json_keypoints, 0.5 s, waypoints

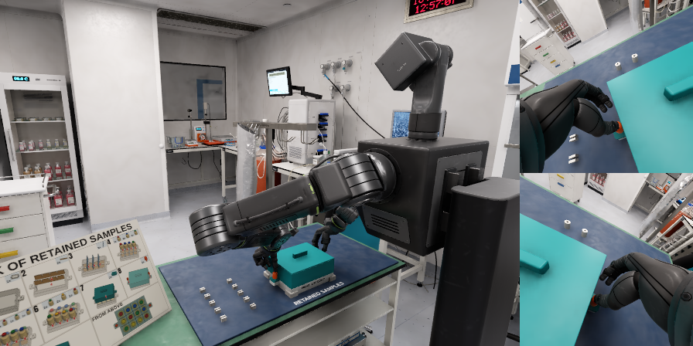R 428 -62 976, -7 26 -96, 99 -13 -10, 25, tips 12 21 105, 20 58 106, 5 58 106, -8 34 55, -18 34 49. L 428 164 976, -5 -27 -96, -99 -13 8, 25, tips 13 -21 105, 20 -58 105, 5 -58 106, -8 -34 55, -18 -33 49. Base. Camera -328 695 1515, 82 -53 -22, -54 -84 1
{"right": {"points": [436.5, -93.5, 1091.6, 406.3, -58.8, 978.5, 450.4, -64.6, 973.8], "thumb": [12.4, 20.8, 104.7], "index": [20.4, 58.2, 105.8], "middle": [5.1, 58.1, 105.6], "ring": [-8.0, 33.8, 55.2], "little": [-18.2, 33.7, 48.9]}, "left": {"points": [433.7, 196.6, 1091.9, 406.0, 161.3, 978.4, 450.3, 167.2, 974.6], "thumb": [12.8, -20.6, 104.8], "index": [19.6, -57.9, 105.2], "middle": [4.9, -58.2, 105.7], "ring": [-7.9, -33.9, 54.8], "little": [-18.3, -33.4, 48.7]}, "base": [0.0, 0.0, 0.000]}

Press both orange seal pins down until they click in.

{"right": {"points": [437.6, -93.8, 1078.6, 407.8, -59.1, 965.4, 451.4, -64.8, 960.8], "thumb": [12.4, 20.9, 104.7], "index": [20.4, 58.0, 105.7], "middle": [5.7, 58.0, 105.6], "ring": [-8.0, 33.9, 55.1], "little": [-18.2, 33.2, 49.8]}, "left": {"points": [434.6, 197.2, 1079.1, 407.5, 161.8, 965.6, 450.9, 167.6, 961.9], "thumb": [13.0, -20.7, 104.8], "index": [19.6, -57.8, 105.2], "middle": [4.9, -58.5, 106.1], "ring": [-7.9, -34.0, 55.6], "little": [-17.2, -32.5, 50.3]}}
